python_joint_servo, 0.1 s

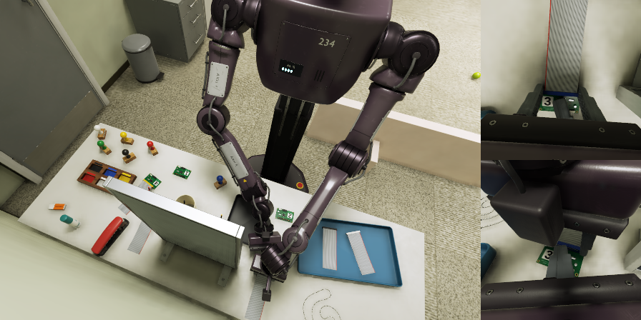R joints 36 4 -96 49 22 -23 -114, 558 89 798, 76 36 -54, 43 -90 0, 0. L joints 30 -3 -19 46 -14 -69 -146, 580 92 800, 11 0 -99, 3 -100 0, 54. Torso joints 868. Base. Camera 697 21 1741, -48 -16 -87, -35 94 2
right.servo_j([0.628, 0.062, -1.682, 0.851, 0.386, -0.408, -1.997])
right.gripper.move(0.000)
left.servo_j([0.523, -0.049, -0.340, 0.802, -0.252, -1.198, -2.549])
left.gripper.move(0.054)
torso.move(0.868)
base.move(0.000, 0.000, 0.000)

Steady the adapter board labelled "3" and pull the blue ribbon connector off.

right.servo_j([0.620, 0.040, -1.677, 0.789, 0.322, -0.400, -1.981])
left.servo_j([0.534, -0.053, -0.337, 0.801, -0.255, -1.210, -2.547])
left.gripper.move(0.040)
torso.move(0.866)
